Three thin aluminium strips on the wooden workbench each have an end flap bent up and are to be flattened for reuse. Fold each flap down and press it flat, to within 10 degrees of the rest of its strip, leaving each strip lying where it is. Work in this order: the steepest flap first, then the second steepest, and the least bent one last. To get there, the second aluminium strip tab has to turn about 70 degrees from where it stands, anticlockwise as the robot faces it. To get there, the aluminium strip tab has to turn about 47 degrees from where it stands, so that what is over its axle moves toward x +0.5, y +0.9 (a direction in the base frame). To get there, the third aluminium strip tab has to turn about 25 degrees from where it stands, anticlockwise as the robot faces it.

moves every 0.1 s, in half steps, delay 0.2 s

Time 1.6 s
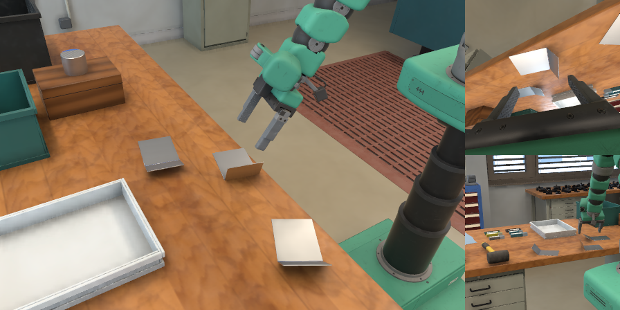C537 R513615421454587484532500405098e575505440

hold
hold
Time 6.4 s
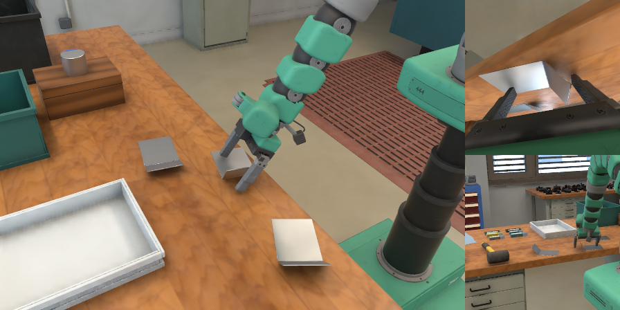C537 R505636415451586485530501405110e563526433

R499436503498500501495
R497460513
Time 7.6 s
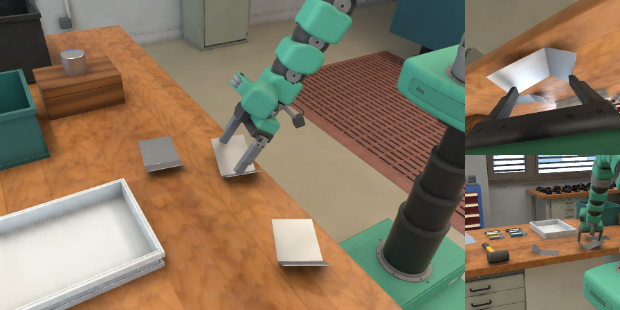C537 R504628418451586484530500405101e565519439

hold
hold
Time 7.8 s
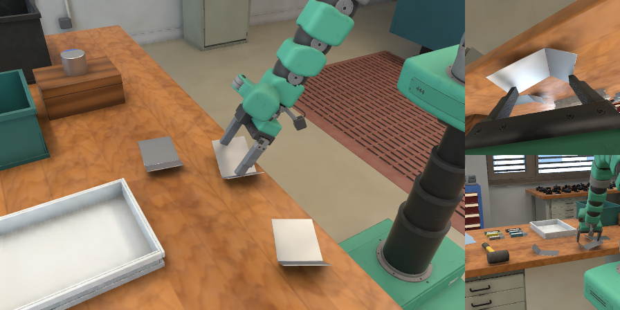C537 R504629417451585484530500405101e565520437

hold
R501516497
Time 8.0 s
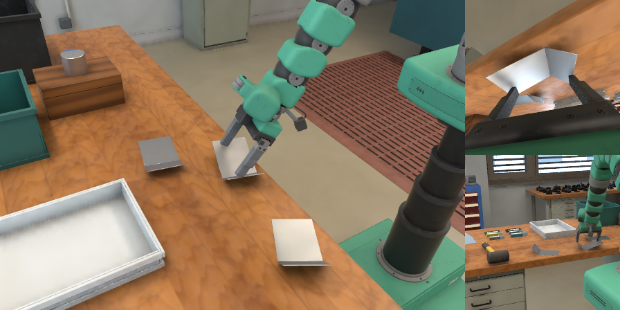C537 R504629417450585484530500405101e565520437

R502532495499500498506
R503568489
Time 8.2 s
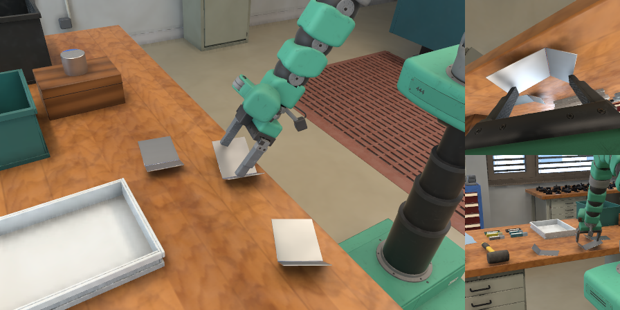C537 R504629417450585484530500405101e565520437

R497500499500500500500
R496490502
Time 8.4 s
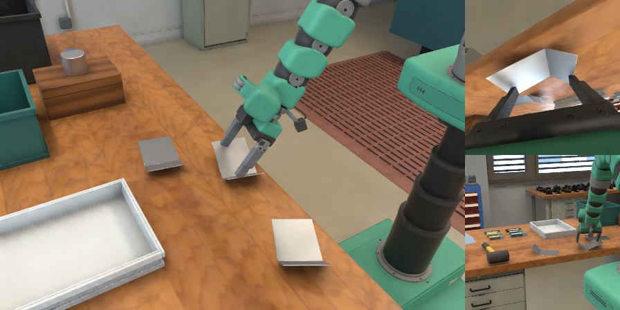C537 R504629417450585483530499405101e565520437

hold
R498502501502500499494
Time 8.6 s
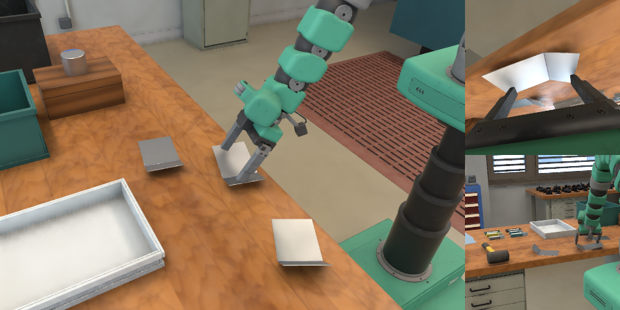C537 R504629416449584482530498405107e564522438

hold
hold
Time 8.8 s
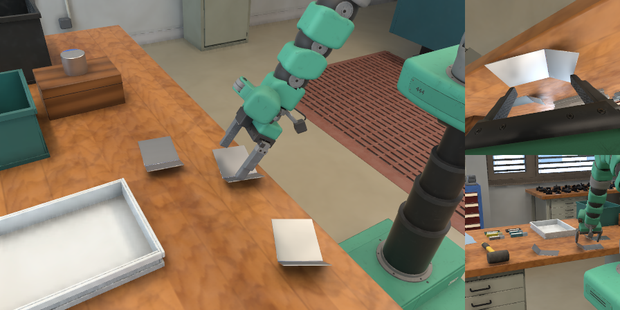C537 R504630416450585483530499405107e564521438

hold
hold
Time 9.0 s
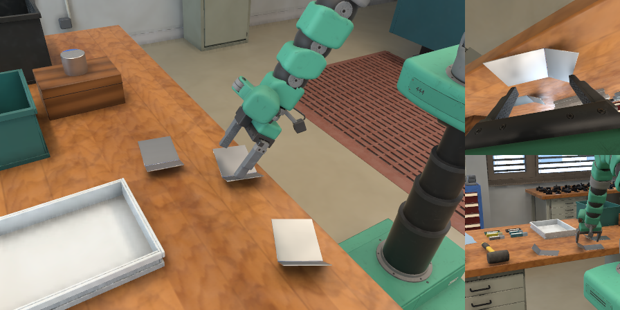C537 R504630417450585483530499405102e564521438

R504504500502506499507
R508512498503512496500
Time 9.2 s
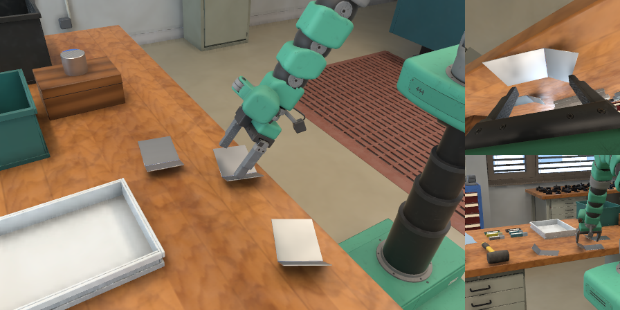C537 R504630417450585483530499405101e564521438

R509522495504510498500
R505528497
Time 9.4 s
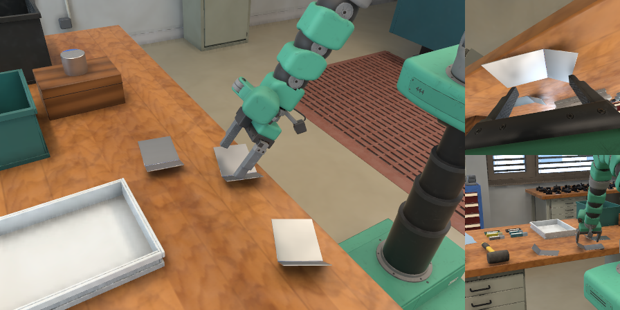C537 R504630417450585485528499404101e565521436

R505552497
R504576495
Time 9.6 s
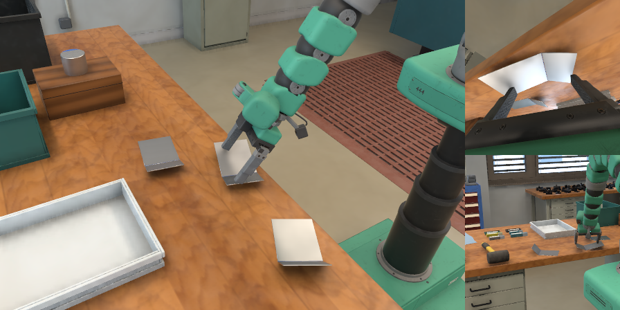C537 R505632416449585487524500403108e566522432

R496500497500500500500
R496480502
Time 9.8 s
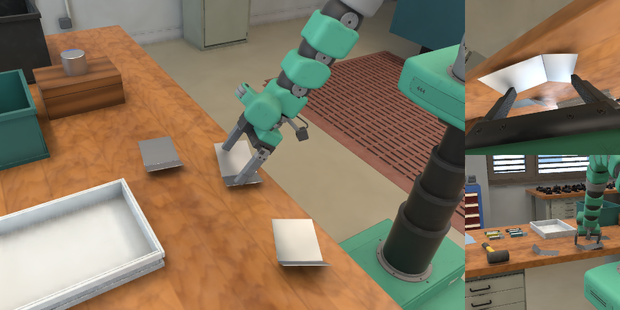C537 R505633416447584487524500403110e565524432

hold
R495472503499500498500
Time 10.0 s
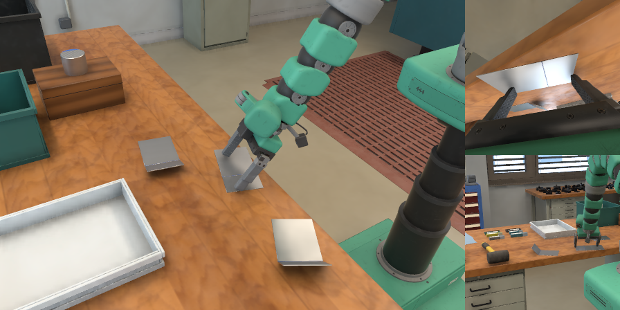C537 R505636416447584487524500403109e565526431

hold
R498480501500500500500
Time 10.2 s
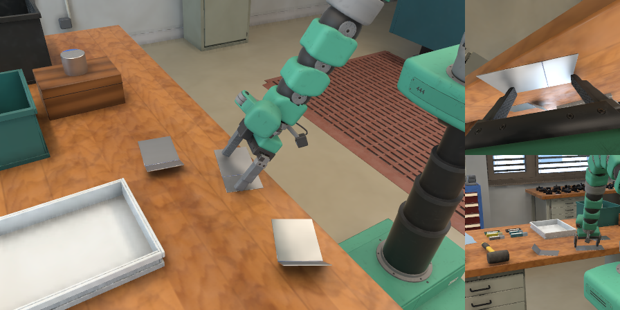C537 R505636416448584487524500403108e565526431

R504488495
R506464490
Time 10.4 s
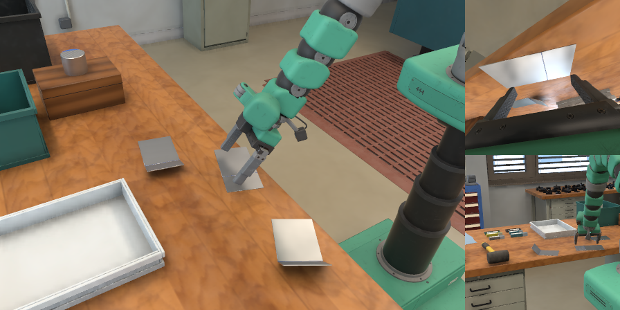C537 R504632416448584487524500403108e566523432

R518444477500502500500
R526438458500504500500
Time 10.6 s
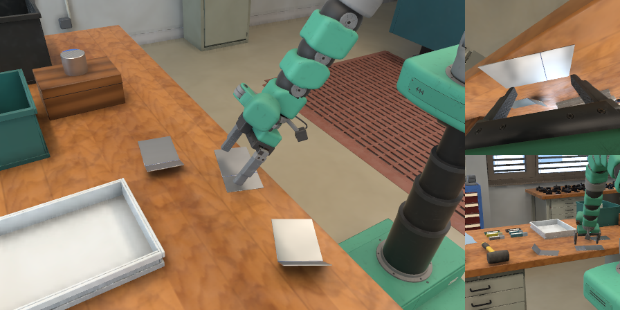C537 R504631415448584487524500403108e566523431

R536442439499508503500
R547454424499510503500
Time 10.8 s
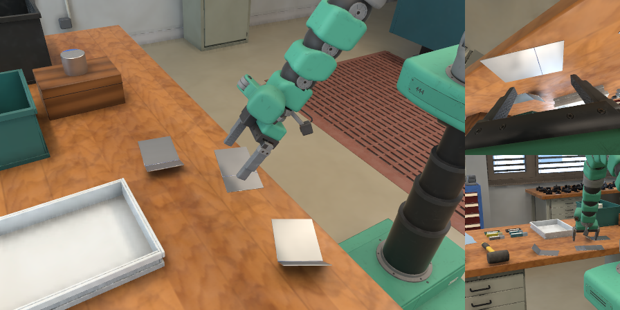C537 R506627414448584487524500403108e570519429

R554466416499510503500
R554474412499510503500
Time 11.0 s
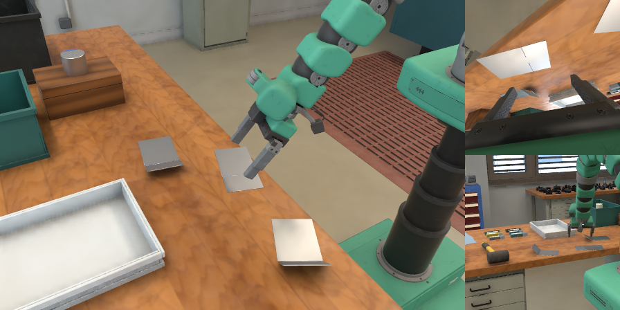C537 R510620406446584489520500402108e576515422

R556486411500510500500
R557494410500510500500
